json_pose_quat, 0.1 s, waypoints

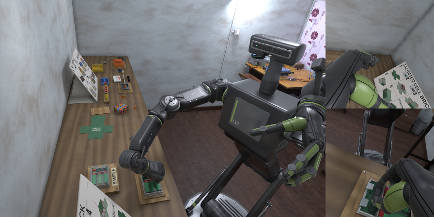R 485 -127 34, -12 -30 -95, -92 39 -1, 8, tips 14 30 124, 15 62 125, 6 45 63, -10 43 56, -22 42 51. L 475 261 474, 79 -39 -48, -39 -91 10, 96, tips 15 12 123, 21 -106 124, 4 -106 125, -13 -107 122, -28 -104 102. Base. Camera 871 390 755, -53 -68 -51, -81 57 8
{"right": {"position": [0.485, -0.127, 0.034], "rotation": [0.133, 0.543, -0.824, 0.094], "gripper": 0.008, "thumb": [0.014, 0.030, 0.124], "index": [0.015, 0.062, 0.125], "middle": [0.006, 0.045, 0.063], "ring": [-0.010, 0.043, 0.056], "little": [-0.022, 0.042, 0.051]}, "left": {"position": [0.475, 0.261, 0.474], "rotation": [0.145, 0.846, -0.147, 0.491], "gripper": 0.096, "thumb": [0.015, 0.012, 0.123], "index": [0.021, -0.106, 0.124], "middle": [0.004, -0.106, 0.125], "ring": [-0.013, -0.107, 0.122], "little": [-0.028, -0.104, 0.102]}, "base": [0.000, 0.000, 0.000]}

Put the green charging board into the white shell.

{"right": {"position": [0.485, -0.127, 0.036], "rotation": [0.132, 0.544, -0.823, 0.094], "gripper": 0.015, "thumb": [0.014, 0.025, 0.124], "index": [0.015, 0.067, 0.126], "little": [-0.021, 0.041, 0.052]}, "left": {"position": [0.476, 0.261, 0.474], "rotation": [0.144, 0.846, -0.148, 0.491]}}
